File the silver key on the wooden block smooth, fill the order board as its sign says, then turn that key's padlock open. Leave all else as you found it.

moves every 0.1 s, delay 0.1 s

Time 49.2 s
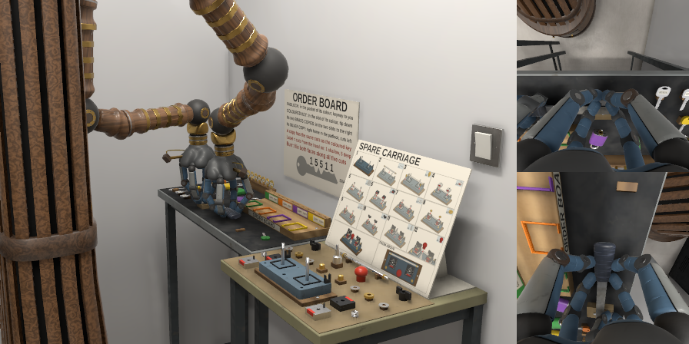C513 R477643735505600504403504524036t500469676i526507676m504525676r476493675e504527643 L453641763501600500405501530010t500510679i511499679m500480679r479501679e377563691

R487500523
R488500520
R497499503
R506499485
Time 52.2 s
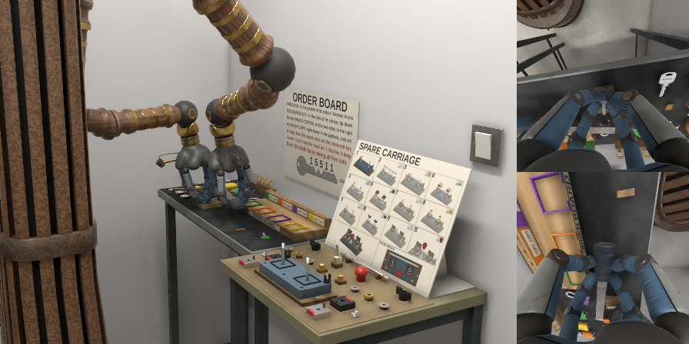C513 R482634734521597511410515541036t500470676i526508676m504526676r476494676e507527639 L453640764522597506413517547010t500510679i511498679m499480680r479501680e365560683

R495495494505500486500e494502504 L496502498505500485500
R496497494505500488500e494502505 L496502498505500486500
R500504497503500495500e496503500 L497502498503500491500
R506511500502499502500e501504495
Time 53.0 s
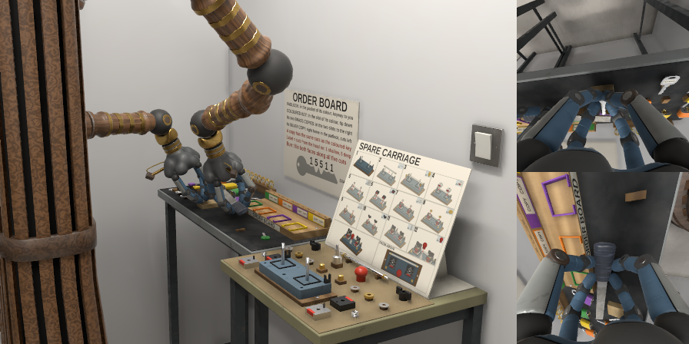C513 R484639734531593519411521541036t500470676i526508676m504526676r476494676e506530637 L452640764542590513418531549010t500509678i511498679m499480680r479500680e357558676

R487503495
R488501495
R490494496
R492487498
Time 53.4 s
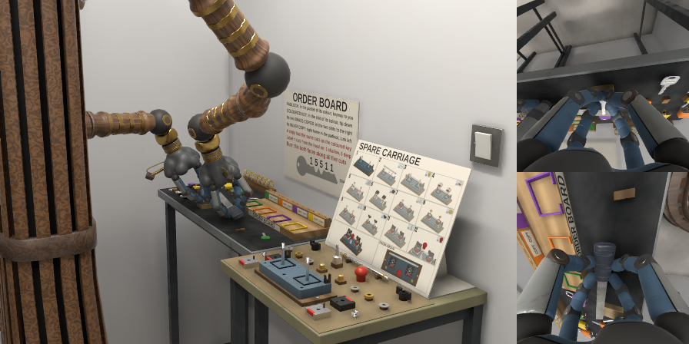C513 R479641732531593519411521541036t500470676i526508676m504526676r476494676e505531637 L452640764542590513419532549010t500509678i511498679m499480680r479500680e357558676

R493489508
R491495519
R490497524t501519489i482477489m482476484r521521487
R491497521
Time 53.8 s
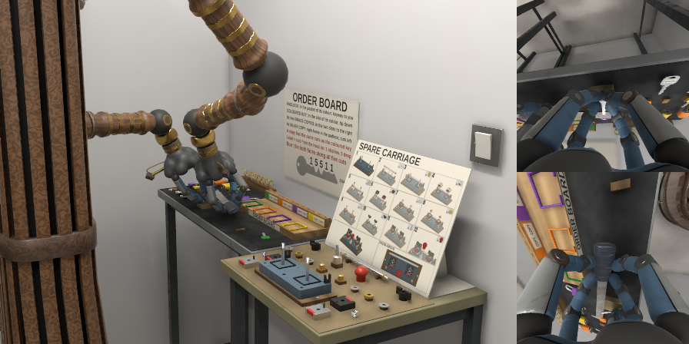C513 R476638737531593518411521541036t500470675i526508676m504526677r475494676e501530643 L452640764542590513418531549010t500509678i511498679m499480680r479501680e357558676

R498498503e501497502
R504499483e513500485
R508499473
R507500476502499501500
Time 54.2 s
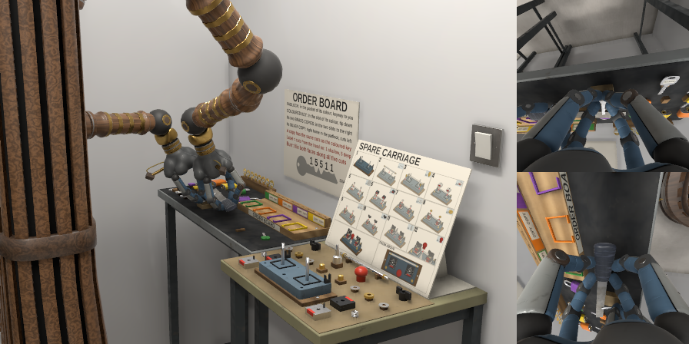C513 R476637737531593519411521541036t500470675i526508675m504526677r475494676e503530640 L452640764543589513419532549010t500509678i511498679m500480680r479500679e357558676

R501499495
R494498514
R490497524
R491498522
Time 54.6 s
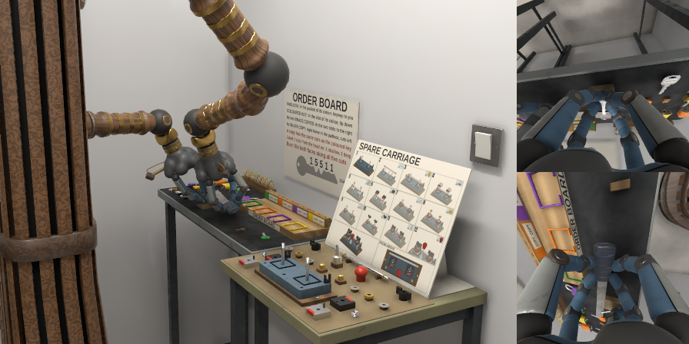C513 R477638736530593520411521541036t500470675i526508675m504526677r475494676e503530640 L453640764543590513419531549010t500510679i511498679m499480680r479501679e357558676

R498498504t501518490i482477490r520521488
R505498483
R508499473e516502478
R507500476e513501482
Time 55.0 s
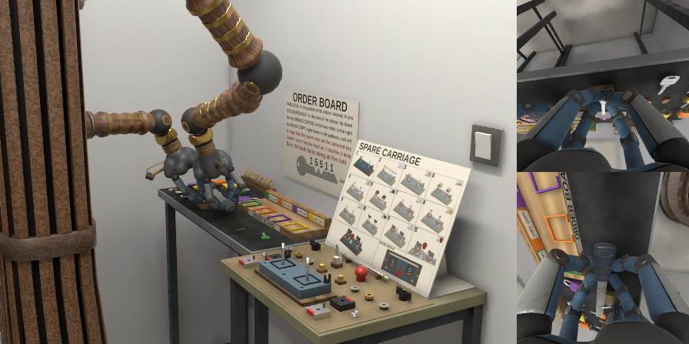C513 R476637737531593519411521541036t500470675i526508675m504526677r475494676e503530639 L452640764543589513419532549010t500509679i511498679m500480680r479500679e357557676

R501499495
R494498514
R490497524
R491498521
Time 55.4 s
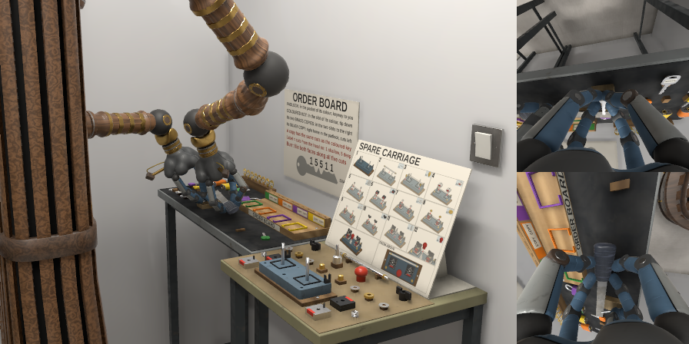C513 R476638737531593519411521541036t500470675i526508675m504526677r475494676e501530643 L453640764543589513419532549010t500509679i511498679m499480680r479501679e357557676

R497498503
R505499484
R508500473
R507499475
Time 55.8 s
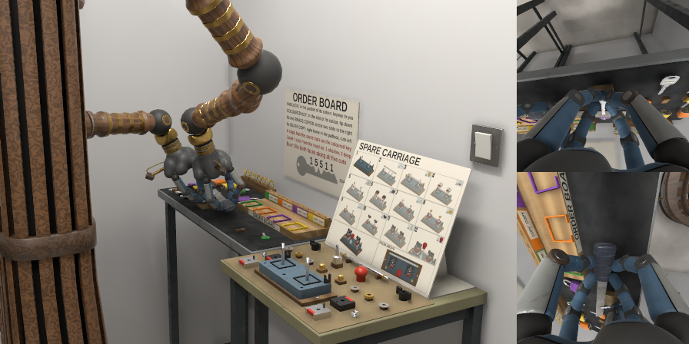C513 R476638737531593519411521541036t500470675i526508675m504526677r475494676e503531639 L452640764543589513419532549010t500509679i511498679m500480680r479500679e357557676

R501499495
R494498515
R490497524e488494526
R491497522e489494522
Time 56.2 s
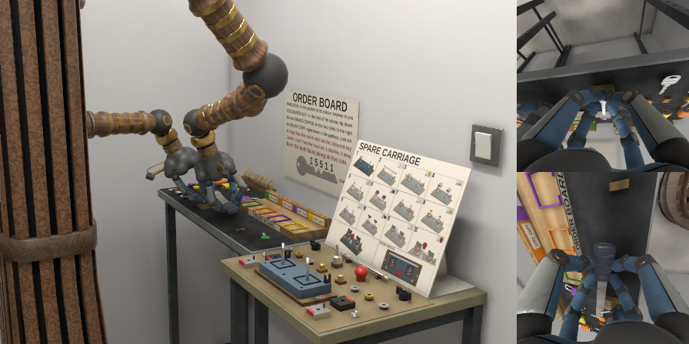C513 R476638737530593519411521541036t500470675i526508675m504526677r475494676e501530643 L453640764543589513419532549010t500509679i511498679m499480680r479501679e357557676

R497498504
R504499483
R508500472
R507500475
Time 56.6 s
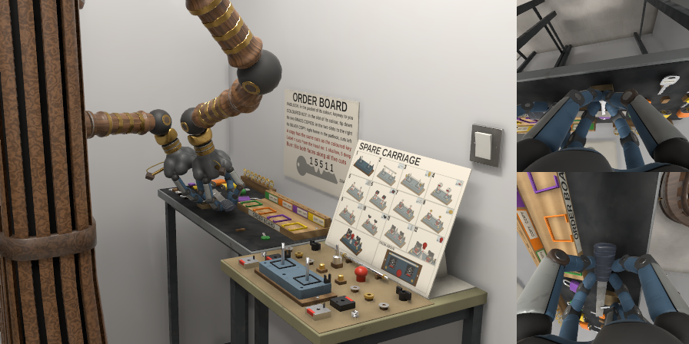C513 R476638737531593519411521541036t500470675i526508675m504526677r475494676e503531639 L452640764543589513419532549010t500509679i511498679m500480680r479500679e357557676

R501499495
R494498515
R490497524
R490497522
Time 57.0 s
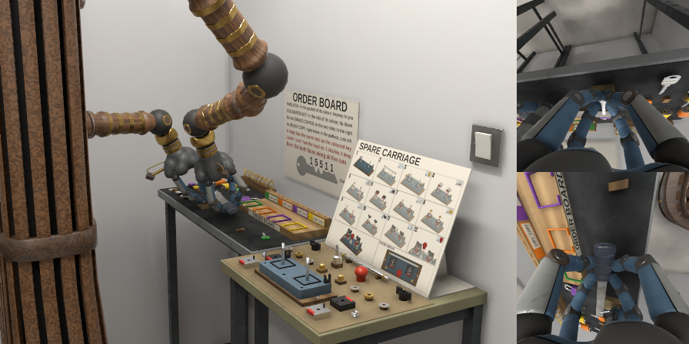C513 R476638737530593519411521540036t500470675i526508675m504526677r475494676e501530642 L453640764543589513419532549010t500509679i511498679m499480680r479501679e357557676

R497498503
R505499483e512501488
R509500473e517502479
R508500474e514504479
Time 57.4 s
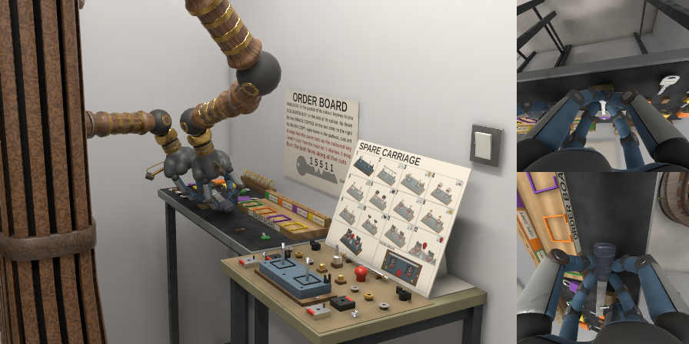C513 R475638738531593519411521541036t500470675i526508675m504526677r475494676e501530642 L452640764543589513419532549010t500509679i511498679m500480680r479500679e357557676

R504499484e507503487
R500499495e502501496
hold
hold
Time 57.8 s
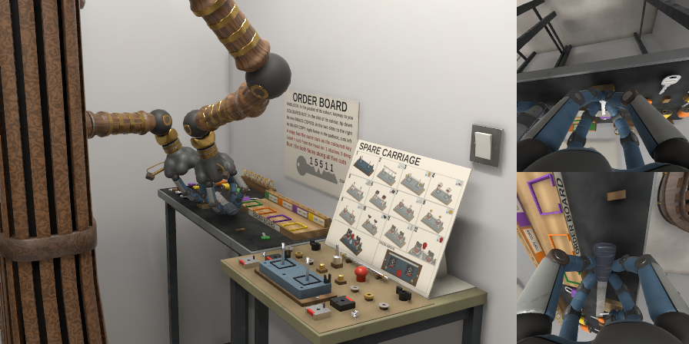C513 R477638731530593520411521541036t500470675i526508675m504526677r475494676e505531636 L453640764543589513419532549010t500509679i511498679m500480680r479500679e357557676

hold
R500498498
R498498503
R495498513
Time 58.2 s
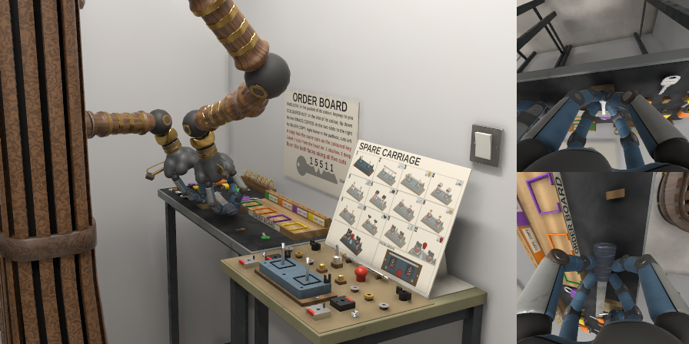C513 R477638731531593519411521541036t500470675i526508675m504526677r475494676e504531637 L452640764543590513419532549010t500509679i511498679m499480680r479500679e357557676

R492498521
R490497524501499500500
hold
R501498493
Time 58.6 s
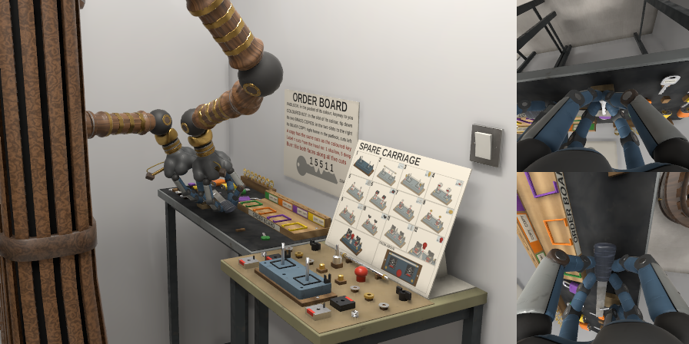C513 R474638740531593519411521540036t500470675i526508675m504526677r475494676e499530644 L452640764543589513419532549010t500509678i511498679m499480680r479501680e357557676

R507499478
R508500472
hold
R497499505
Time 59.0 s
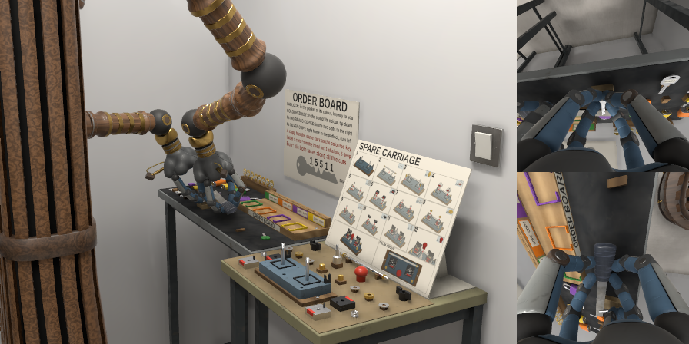C513 R477638732531593520411521540036t500470675i526508675m504526677r475494676e504532636 L452640764543589513419532549010t500509679i511498679m500480680r479500679e357557676

R491498521
R489497525e487494526
Re494495515
R501498493
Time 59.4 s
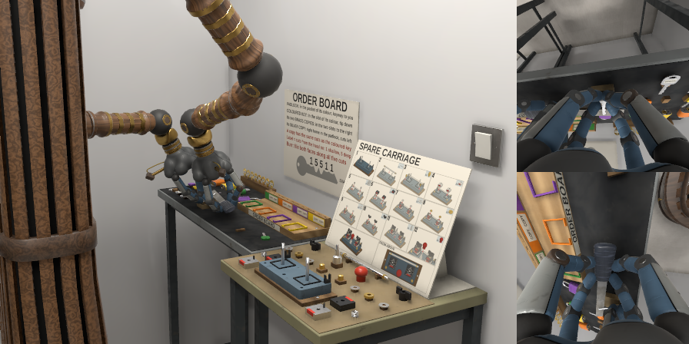C513 R473638740531593519411521540036t500470675i526508675m504526677r475494676e499530645 L452640764543589513419532549010t500509678i511498679m499480680r479501680e357557676

R507499477
R509500472
hold
R496499505
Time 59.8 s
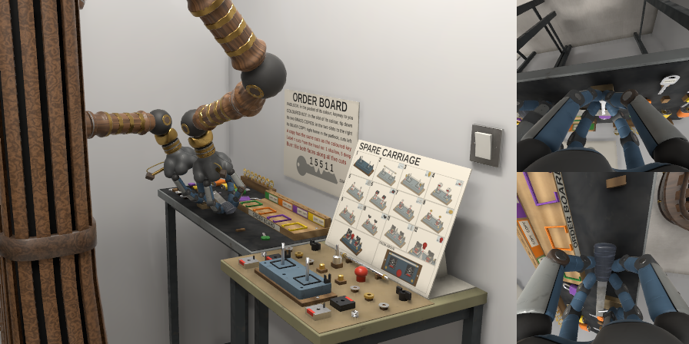C513 R476638733531593520411521540036t500470675i526508675m504526677r475494676e504531637 L452640764543589513419532549010t500509679i511498679m500480680r479500679e357557676

R491498520
R489497525
hold
R501498493
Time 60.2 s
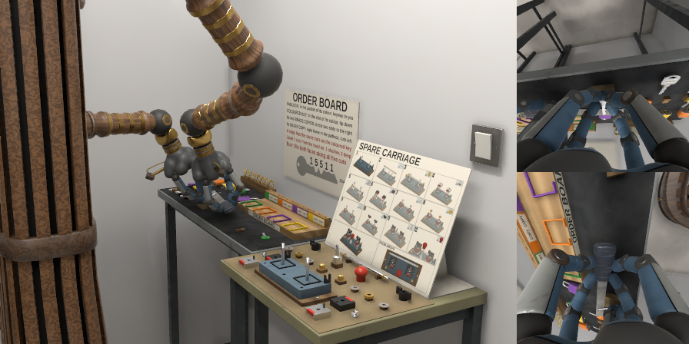C513 R473638740531593519411521540036t500470675i526508675m504526677r475494676e499531644 L452640764543589513419532549010t500509678i511497679m499480680r479501680e357557676

R507499477
R509500472
hold
R496499505e497497510
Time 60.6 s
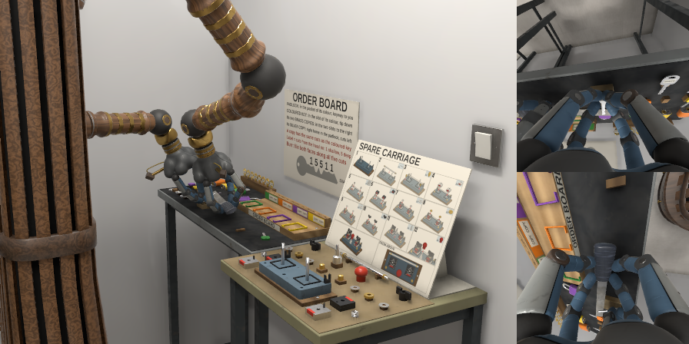C513 R476638732531593520411521540036t500470675i526508675m504526677r475494676e504532635 L453640764543589513419532549010t500509679i511498679m500480680r479500679e357557676

R491498521
R489497526
R494497514
R501498492
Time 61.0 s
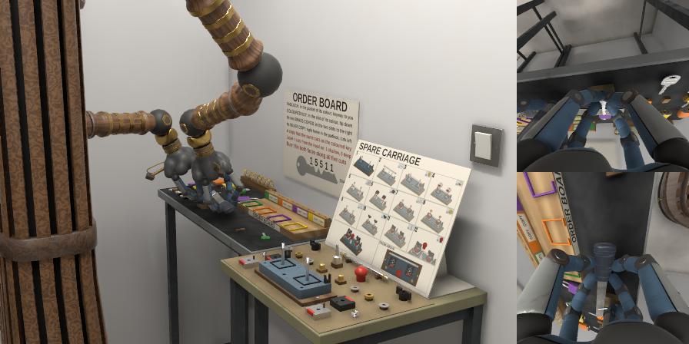C513 R473638740531593519411521540036t500470675i526508675m504526677r475494676e499530644 L452640764543589513419532549010t500509678i511497679m499480680r479501680e357557676

R507499477
R508500472
hold
R496499505
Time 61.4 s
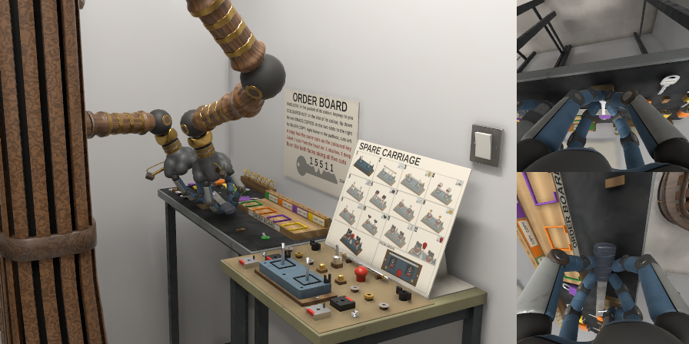C513 R476638732531593520411521540036t500470675i526508675m504526677r475494676e503532636 L453640764543589513419532549010t500509679i511498679m500480680r479500679e357557676

R492498521
R489497525
hold
R501498493
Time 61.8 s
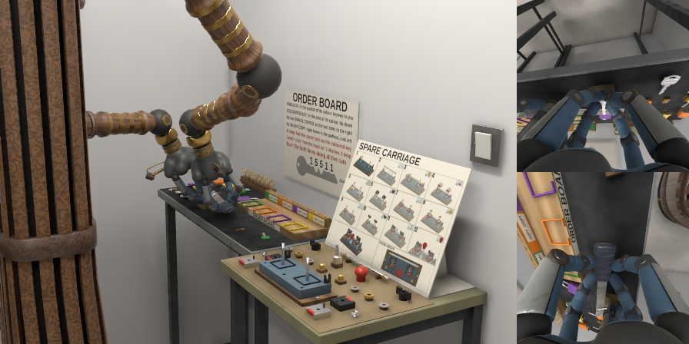C513 R473638740531593519411521540036t500470675i526508675m504526677r475494676e498531643 L452640764543589513419532549010t500509678i511497679m499480680r479501680e357557676

R507499477e515502482
R509500471
R505499484
R496499506
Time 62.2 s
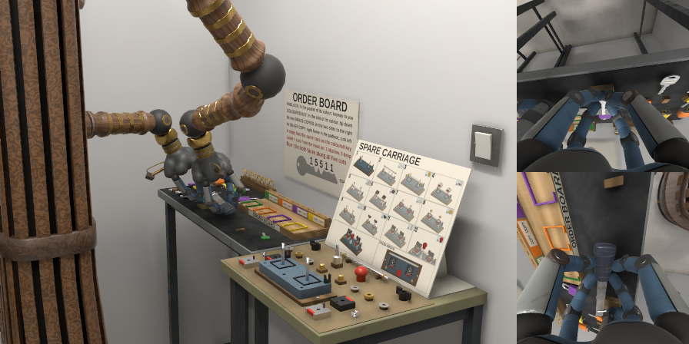C513 R476638732531593520411521540036t500470675i526508675m504526677r475494676e504532636 L453640764543589513419532549010t500509679i511498679m499480680r479500679e357557676

R491498521
R489497525
hold
R501498493
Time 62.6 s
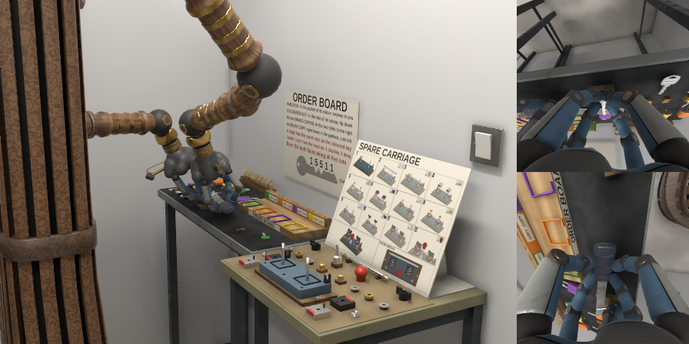C513 R473638739531593519411521540036t500470675i526508675m504526677r475494676e499531643 L452640764543589513419532549010t500509678i511497679m499480680r479501680e357557676

R507499477
R509500471
R504500484
R496499506
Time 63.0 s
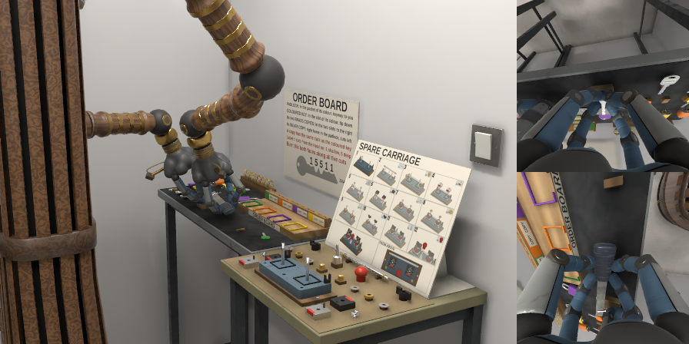C513 R475639732530593520411521540036t500470675i526508675m504526677r475494676e503533635 L453640764543590513419532549010t500509679i511498679m499480680r479500679e357557676

R491498521
R490497525
hold
R501498493e506499496
